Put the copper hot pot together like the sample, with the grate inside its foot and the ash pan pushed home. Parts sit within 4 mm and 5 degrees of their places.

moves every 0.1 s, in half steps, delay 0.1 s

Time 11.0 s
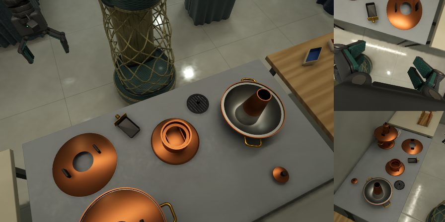C564 R395646373514594469407502462112e453498429

hold
R514504498500498500500
R536512492499496498494
R562520486496494498500
R584528480496490498495
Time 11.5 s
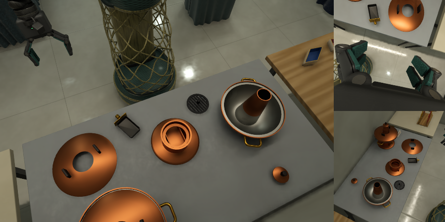C564 R402648372516594469409502460106e457500429

R596532479496490495500
R600534481496488495495e537518500
R602536483495488497500e516508500
R602536483495488497496e489496496
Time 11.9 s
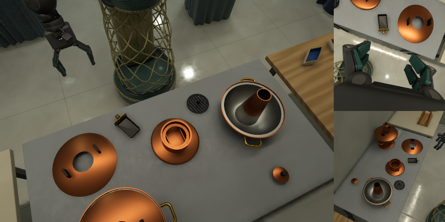C564 R423656367520592467412502452096e464503429

R600534487495488494500e491500492
R601534488495486494495e495506488
R604536491493486495500e493506483
R604536494493486495495e500512479
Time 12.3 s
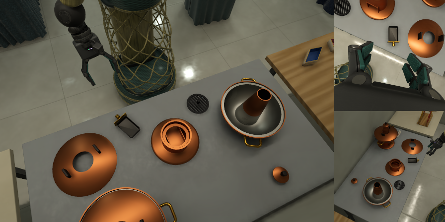C564 R446664364526590466417503444087e463504427

R602538498495486494500e520520480
R603540503495486494495e525526480
R603538505495486494500e538530485
R603538505493486495495e538532485
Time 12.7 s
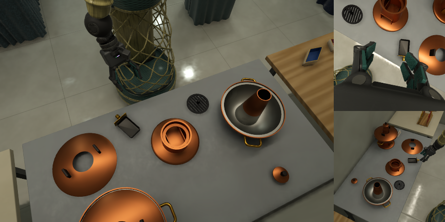C564 R468673364532588466423503436076e470509424

R603538505493486495500e542534487
R603540505495486494500e536534484
R602538504495486494500e526532478
R603538505495486494500e530534482
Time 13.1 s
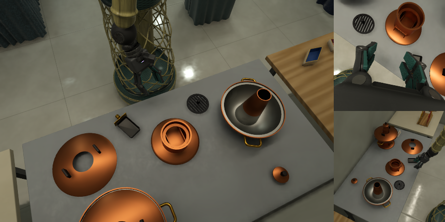C564 R490681365538586465430502428071e478516420

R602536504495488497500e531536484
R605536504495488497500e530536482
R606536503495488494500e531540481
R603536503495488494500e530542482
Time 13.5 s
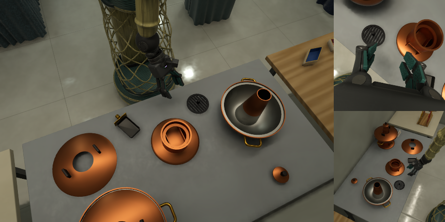C564 R512689366543583466437501422071e485524417

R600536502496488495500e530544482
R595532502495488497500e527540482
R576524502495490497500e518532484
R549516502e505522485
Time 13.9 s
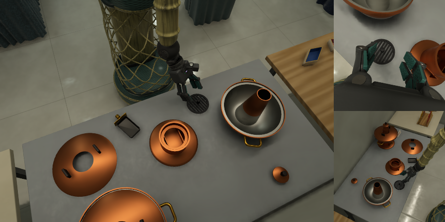C564 R532696367548581467443500418071e490533414

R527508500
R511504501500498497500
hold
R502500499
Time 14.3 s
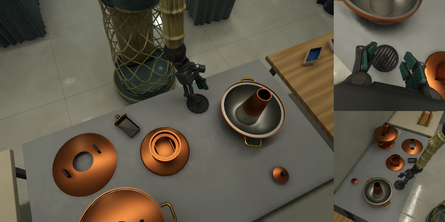C564 R536698367549581467445500417071e490535412

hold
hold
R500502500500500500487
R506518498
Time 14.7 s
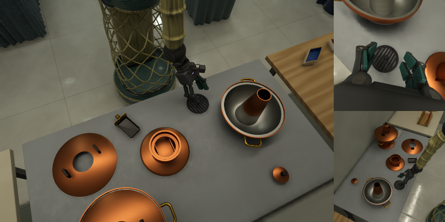C564 R536698367549581467445500417067e490535412

R513534494498500501475
R517550493e529546488
R519554494500500500492e517550474
R514546495e511542477
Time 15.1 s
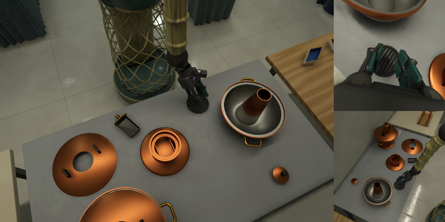C564 R540709365549581467445500417038e495544409

R509530495e511530488
R504514499e507514496
Re503504500
hold
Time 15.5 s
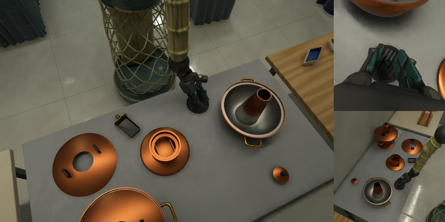C564 R541712365549581467445500417038e497548407

R499498498500500500462
hold
hold
hold
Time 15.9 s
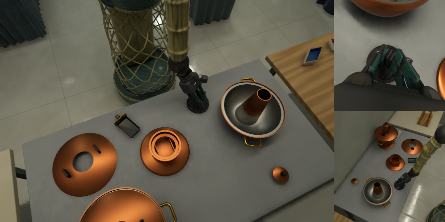C564 R541712364549581467445500417015e496548407

hold
hold
hold
hold
R501478502498502501500
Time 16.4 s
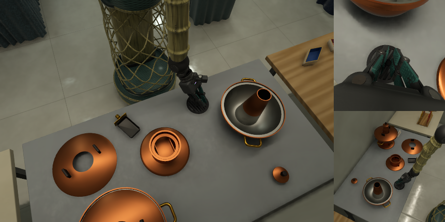C564 R541712364549581467445500417015e496548407

R500456500
R493440492500506500500e474448512
R486434481500508500500e468446512
R477430459500508500500e464446513
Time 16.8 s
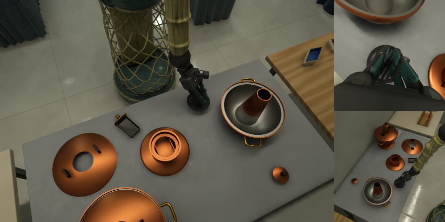C564 R539699361547581465441499419015e493538411

R468432443501508502500e460450509
R462436432500508500500e454458496
R457442426500510500500e446466484
R453456422500510500500e452476478
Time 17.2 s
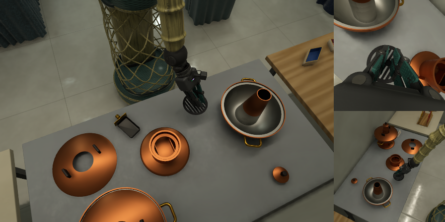C564 R531687349545581462436500423015e482528410

R450466416500510500500e452486473
R450482416500512500500e462500469
R449494414500512500500e463512461
R450506419499510498500e463520455
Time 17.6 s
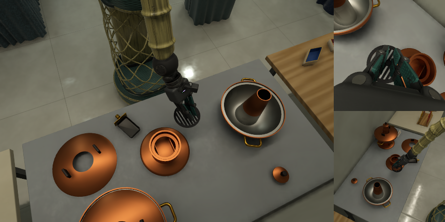C564 R520683330542581459430500428015e472528403

R454514426499508498500e480526462
R469514447498506501500e493522474
R481508469498504501500e497514484
R491502487
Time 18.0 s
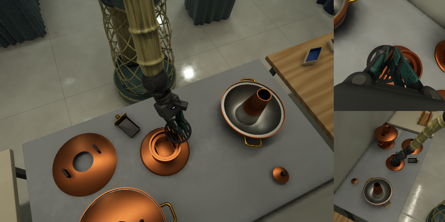C564 R513686318540581457427500432015e468532395

R496500495
hold
hold
hold
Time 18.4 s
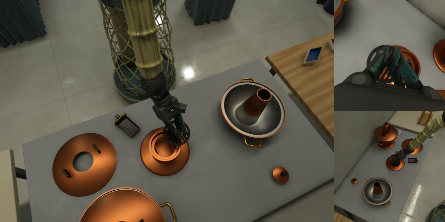C564 R512686317540581457427500432015e468533395

hold
hold
R487498488
R472498471
R460498458
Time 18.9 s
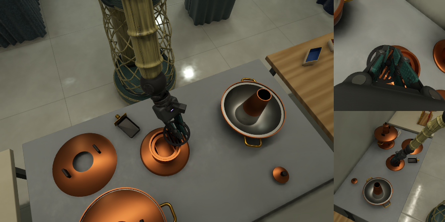C564 R511686315540581457427499432015e464533393

R453498453
R461498462
R476496476500502500500e455506476
R489498488e473504487
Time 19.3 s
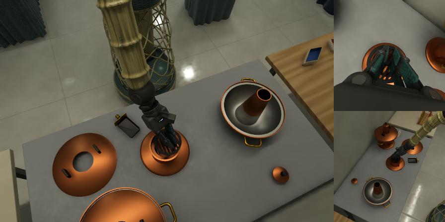C564 R502686306540581457427500432015e452535385

R496498495500500500500e488502495
Re497500500
hold
hold
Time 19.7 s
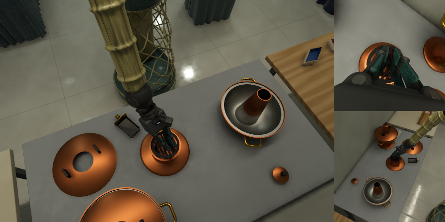C564 R501686305540581457427500432015e450535385

hold
R497514503
R497530505
R498536504
R498530501
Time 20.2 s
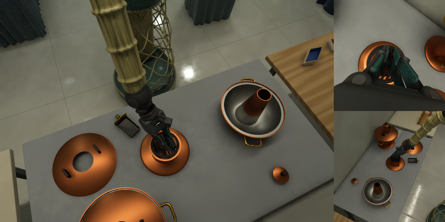C564 R501691306540581457427500432015e455539384

R498524501
R501518502500500500517
R501508502
R498502501500500500500
